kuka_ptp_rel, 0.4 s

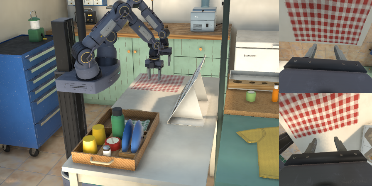R joints -45 60 -14 91 -6 43 -37, 420 71 93, -2 -2 -100, 98 -18 -2, 60. L joints 41 34 21 105 -46 44 -81, 420 377 92, 0 0 -100, -100 3 0, 60. Torso joints 591. Base. Camera 929 -1923 844, -27 88 -38, 96 28 -4

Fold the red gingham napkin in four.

R: PTP_REL {A1 -0.78, A2 1.23, A3 2.13, A4 -1.93, A5 -1.87, A6 0.42, A7 -3.42}
L: PTP_REL {A1 -0.05, A2 0.01, A3 -0.01, A4 0.00, A5 -0.02, A6 0.01, A7 0.05}
